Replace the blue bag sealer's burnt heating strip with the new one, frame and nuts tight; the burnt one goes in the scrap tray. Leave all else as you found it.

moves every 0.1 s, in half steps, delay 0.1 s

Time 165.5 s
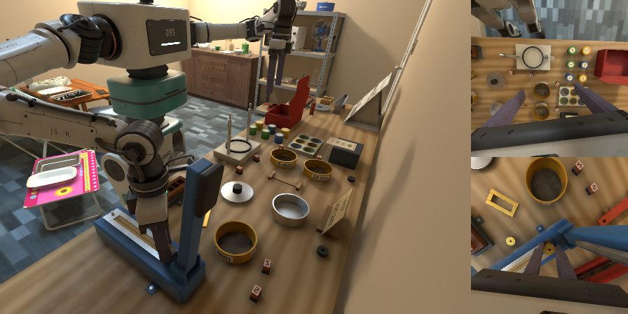C532 R468616330506600497526495404037e391532336 L542562480500600500538500592128e522516550

hold
R499500501499476501500e500492500
R499500501496434501500
R500500500494408503500
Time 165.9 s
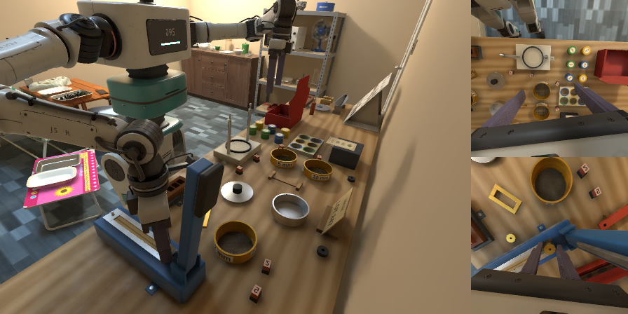C532 R468616330506600496540494408037e391531336 L542562480500600500538500592128e522516550

R499502499493400504500
R500500500493398504500
R500500500494398506500
R500500500496398504500
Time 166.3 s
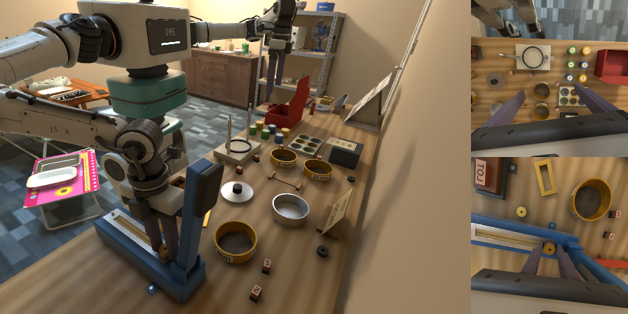C532 R468616330506600496592493462037e391531336 L542563480500600500538500592128e522516550

R500500500496398504500
R499500499493398504500
R500500500493398504500
R500500500494400503500e501492499
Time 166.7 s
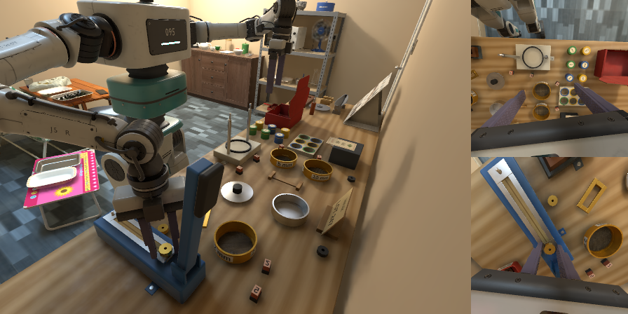C532 R468616330506600496592496539037e391531336 L542562480500600500538500592128e522516550

R500500500494400503500
R500498500493398504500
R500500500494398506500
R500500500494398506500
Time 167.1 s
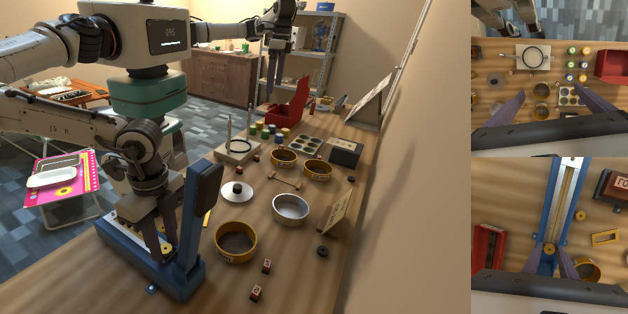C532 R468616330506600496538502592037e391530336 L542562480500600500538500592128e522516550

R500500500494398503500
R500500500494398503500
R500500500493398504500
R500500500493398504500
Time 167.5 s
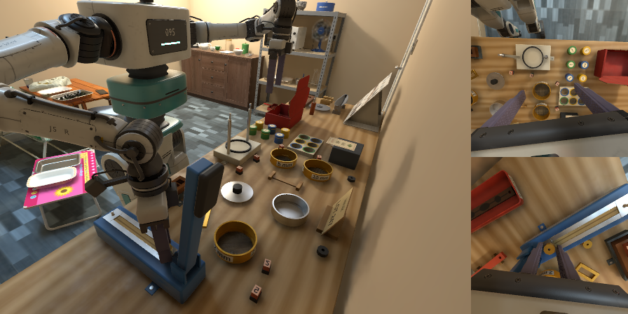C532 R468616330506600496462506592037e391530336 L542562480500600500538500592128e522516550

R500500500494398503500
R500500500496422501500
R499500499499464501500
R500500500499492501500
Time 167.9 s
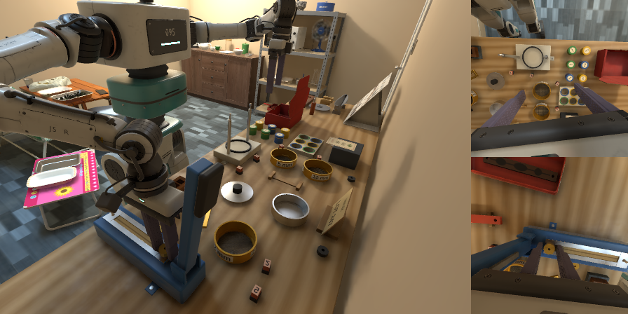C532 R468616330506600496414507550037e391530336 L542562480500600500538500592128e522516550

hold
R500500500
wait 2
R499502499
hold
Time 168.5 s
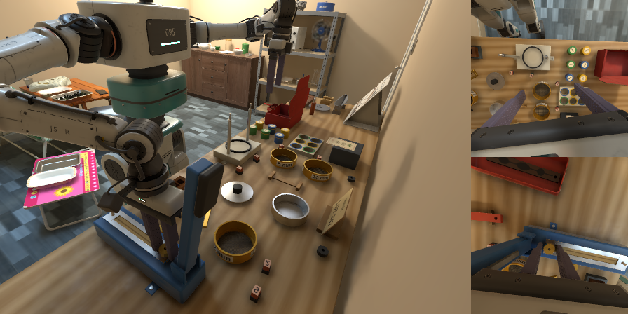C532 R468616330506600496414507550037e391530336 L542562480500600500538500592128e522516550

hold
hold
R500500500500500500479
hold
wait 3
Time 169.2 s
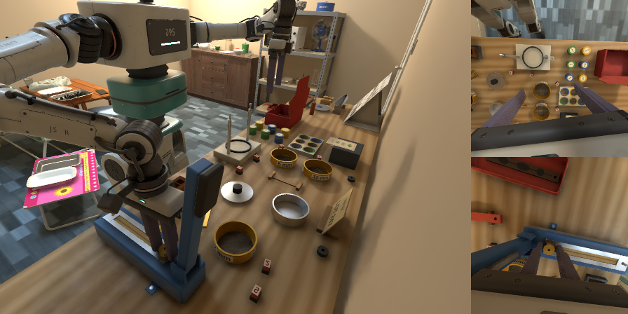C532 R468616330506600496414507550031e391530336 L542562480500600500538500592128e522516550

hold
hold
hold
R500500500501522499500
R500500500503564497500e503494500
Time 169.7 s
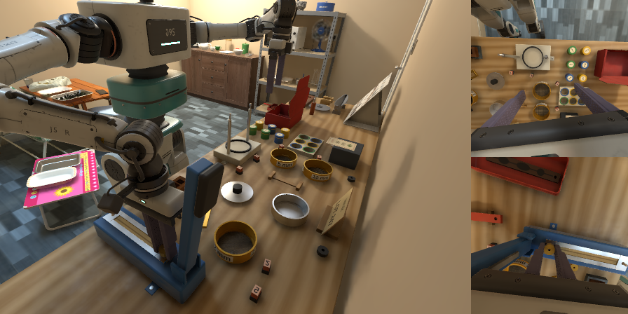C532 R468616330506600496415507552027e391530336 L542562480500600500538500592128e522516550

R500500500504592496500
R500500500506600494500
R500500500506602494500
R500500500506602494500
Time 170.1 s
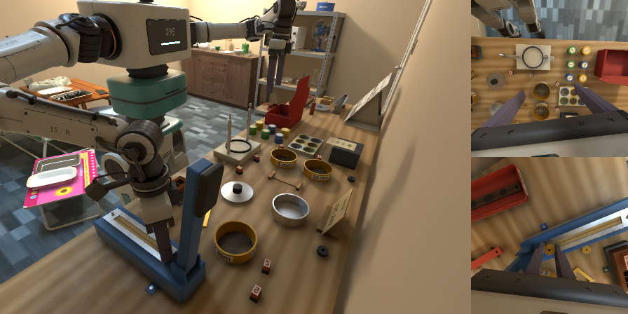C532 R468616330505600496467505594026e392530336 L542562480500600500538500592128e522516550

R500500500504602496500
R500500500506602497500
R500500500507602496500
R501500499506602494500
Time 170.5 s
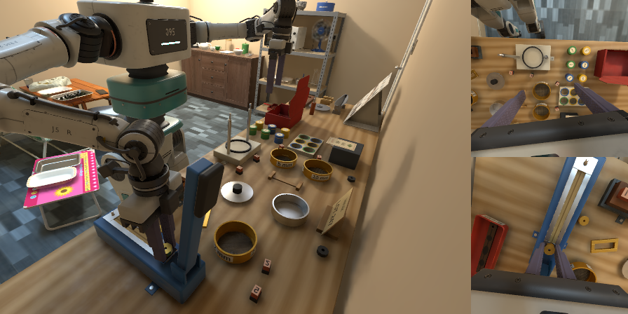C532 R468616330505600496543502590026e391531336 L542563480500600500538500592128e522516550

R501500499507602493500
R500500497509602494500e497492500
R500498497509602494500
R500498497507602493500
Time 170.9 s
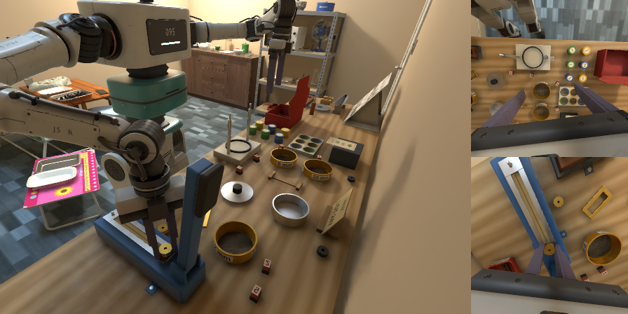C532 R468616330504600496594497533026e392531336 L542562480500600500538500592128e522516550

R500498497504594493500
R500498497504580493500
R499498499504568493500
R499498499503560494500
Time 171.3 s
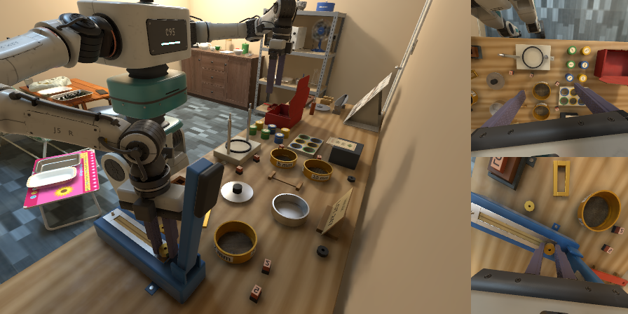C532 R468616330505600496595494469027e392531336 L542562480500600500538500592128e522516550

R499500499503552497500
R499500499503542497500
R499500501501530496500
hold
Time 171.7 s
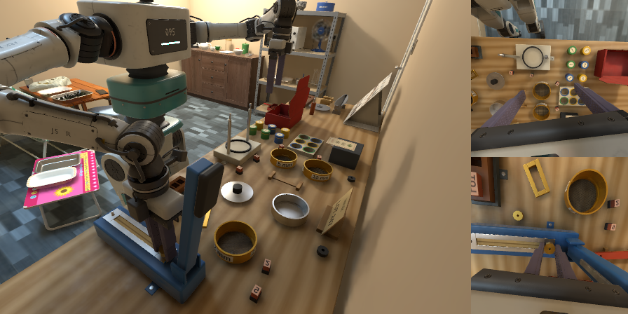C532 R468616330505600496579494439028e392531336 L542562480500600500538500592128e522516550

hold
hold
R501498501500502500516
hold
hold
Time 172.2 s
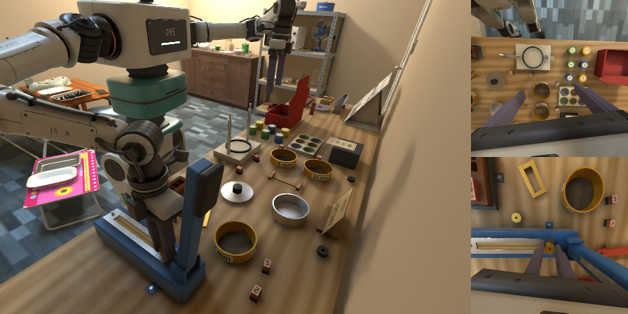C532 R468616330505600496577494436028e391531336 L542562480500600500538500592128e522516550

hold
hold
hold
R497490503
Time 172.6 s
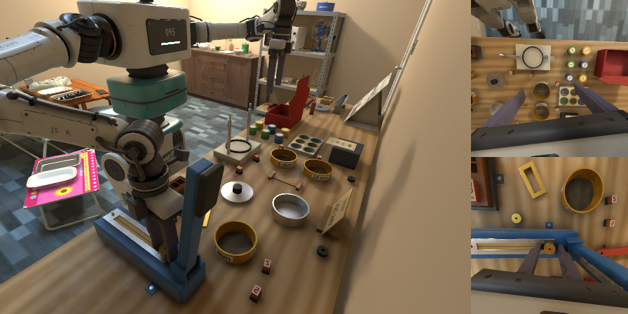C532 R468616330505600496577494436044e391531336 L542562480500600500538500592128e522516550

R494472511
R494468514500486500500
R496480513499464501500
R499494510497450503500
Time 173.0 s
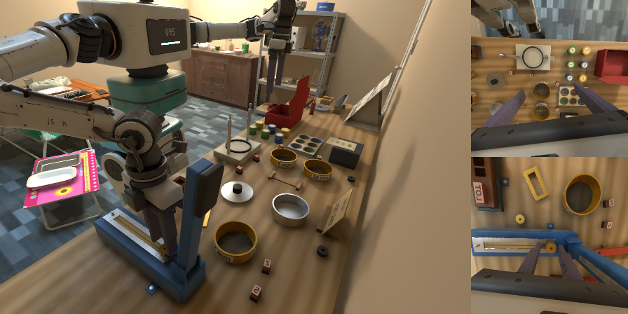C532 R467611332506600496579493439044e389529336 L542562480500600500538500592128e522516550

R497498508497444503500
R494498511499440504500
R493500516499436504500
R493500521497428503500
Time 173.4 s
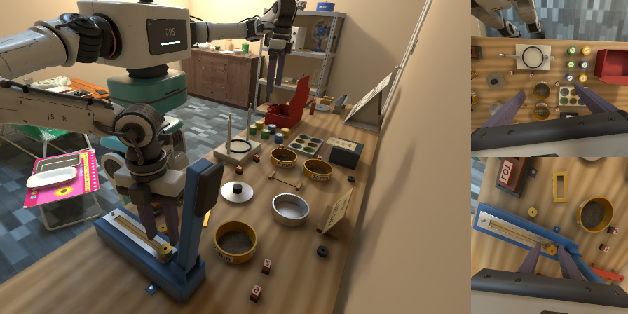C532 R466610334505600497597495477044e389529336 L542562480500600500538500592128e522516550

R490500524497416503500
R490500527499408504500
R489500528497406506500
R489500528499406504500
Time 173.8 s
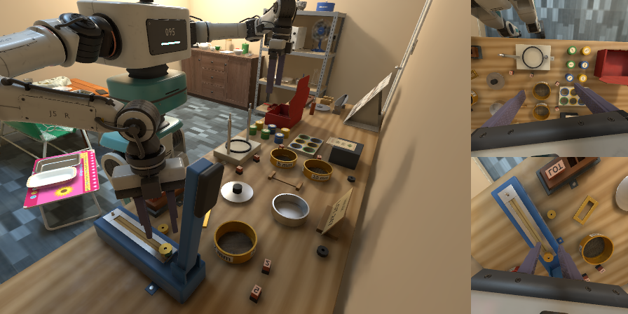C532 R464610340504600498592497539044e388529336 L542562480500600500538500592128e522516550

R489500528499406504500e499490499
R491500528497406503500
R491498528499406501500
R487500527500410503500
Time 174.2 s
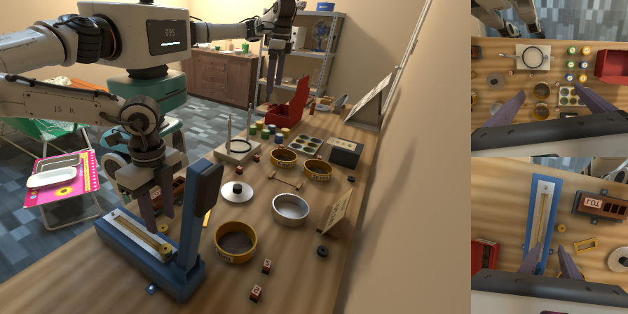C532 R462610346503600498543501590044e387527336 L542563480500600500538500592128e522516550

R490502524499414504500
R493502521499418504500
R494504520500418503500
R493504516501418501500
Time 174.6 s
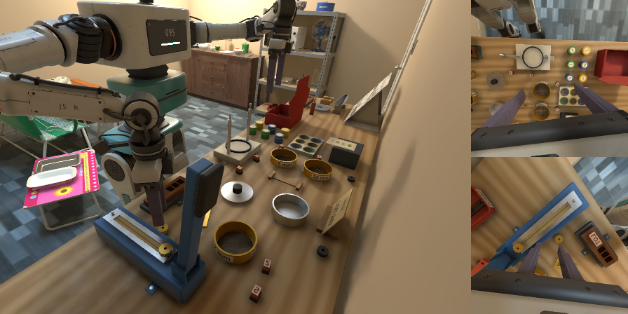C532 R460611352501600499477502597044e387527336 L542562480500600500538500592128e522516550

R494506514501420501500
R494512517501428501500
R493526524500444503500
R491540523500464500500
